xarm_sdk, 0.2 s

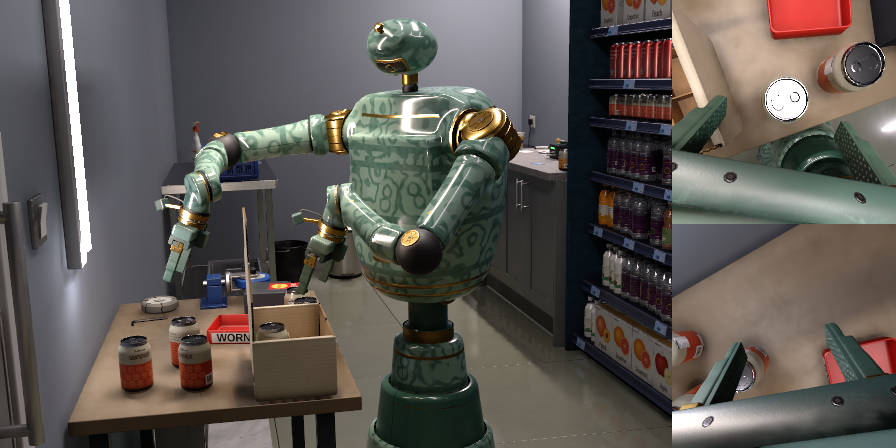R 541 -272 994, 27 -27 -92, -72 -70 0, 80. L 284 -91 951, 18 -34 -92, -89 -46 -1, 110. Base. Camera 1394 1368 1417, -62 -76 -18, -77 63 -4
right.set_servo_cartesian([541.3, -272.4, 994.1, 180.0, -22.5, -45.8])
right.set_gripper_position(619)
left.set_servo_cartesian([283.9, -91.0, 950.5, -179.5, -22.7, -62.8])
left.set_gripper_position(850)
base.move(0.0, 0.0, 0.0)

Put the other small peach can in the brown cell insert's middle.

right.set_servo_cartesian([541.4, -272.3, 994.0, 180.0, -22.5, -45.8])
left.set_servo_cartesian([287.3, -99.4, 921.7, -179.9, -23.0, -62.7])
left.set_gripper_position(715)
base.move(0.1, 0.0, 0.0)
